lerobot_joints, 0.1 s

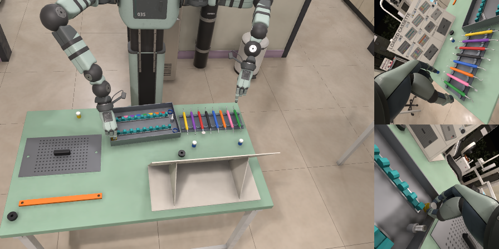R joints 101 30 37 97 17 25 -42, 553 -174 32, 2 1 -100, 98 19 2, 7, tips 13 26 105, 13 54 106, 6 37 55, -8 36 48. L joints 104 88 69 116 46 7 -88, 443 368 141, 1 2 -100, -93 36 0, 47, tips 13 1 104, 13 -81 105, 5 -37 62, -8 -34 55. Torso joints 833. Base. Camera 1339 -84 1048, -62 17 -77, 14 98 11
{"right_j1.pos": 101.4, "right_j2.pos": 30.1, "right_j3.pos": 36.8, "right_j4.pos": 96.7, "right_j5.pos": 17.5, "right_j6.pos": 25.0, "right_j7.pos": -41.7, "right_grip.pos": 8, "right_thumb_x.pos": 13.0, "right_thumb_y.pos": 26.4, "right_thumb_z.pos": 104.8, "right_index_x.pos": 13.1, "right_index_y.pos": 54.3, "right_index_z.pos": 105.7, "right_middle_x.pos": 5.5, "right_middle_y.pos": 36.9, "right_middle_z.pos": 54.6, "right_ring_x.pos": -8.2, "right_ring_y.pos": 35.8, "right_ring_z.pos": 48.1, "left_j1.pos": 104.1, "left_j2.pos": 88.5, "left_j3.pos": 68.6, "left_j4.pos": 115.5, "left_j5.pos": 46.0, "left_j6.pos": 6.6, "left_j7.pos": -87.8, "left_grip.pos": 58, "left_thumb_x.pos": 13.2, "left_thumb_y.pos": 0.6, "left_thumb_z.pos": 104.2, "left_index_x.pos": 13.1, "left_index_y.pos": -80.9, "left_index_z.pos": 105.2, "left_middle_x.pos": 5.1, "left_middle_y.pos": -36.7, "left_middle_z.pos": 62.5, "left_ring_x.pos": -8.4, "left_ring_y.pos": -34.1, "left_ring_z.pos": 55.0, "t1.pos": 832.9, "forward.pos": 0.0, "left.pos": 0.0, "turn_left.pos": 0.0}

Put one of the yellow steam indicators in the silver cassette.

{"right_j1.pos": 101.4, "right_j2.pos": 30.1, "right_j3.pos": 36.8, "right_j4.pos": 96.7, "right_j5.pos": 17.5, "right_j6.pos": 25.0, "right_j7.pos": -41.7, "right_grip.pos": 9, "right_thumb_x.pos": 13.0, "right_thumb_y.pos": 25.4, "right_thumb_z.pos": 104.8, "right_index_x.pos": 13.2, "right_index_y.pos": 54.5, "right_index_z.pos": 105.5, "right_middle_x.pos": 5.5, "right_middle_y.pos": 36.9, "right_middle_z.pos": 54.5, "right_ring_x.pos": -8.2, "right_ring_y.pos": 35.8, "right_ring_z.pos": 48.0, "left_j1.pos": 101.9, "left_j2.pos": 80.0, "left_j3.pos": 66.3, "left_j4.pos": 105.3, "left_j5.pos": 40.6, "left_j6.pos": 2.8, "left_j7.pos": -90.1, "left_grip.pos": 40, "left_thumb_x.pos": 12.2, "left_thumb_y.pos": -11.4, "left_thumb_z.pos": 104.2, "left_index_x.pos": 12.1, "left_index_y.pos": -70.9, "left_index_z.pos": 105.2, "left_middle_x.pos": 5.1, "left_middle_y.pos": -36.7, "left_middle_z.pos": 62.4, "left_ring_x.pos": -8.4, "left_ring_y.pos": -34.1, "left_ring_z.pos": 55.1, "t1.pos": 832.9, "forward.pos": 0.0, "left.pos": 0.0, "turn_left.pos": 0.0}
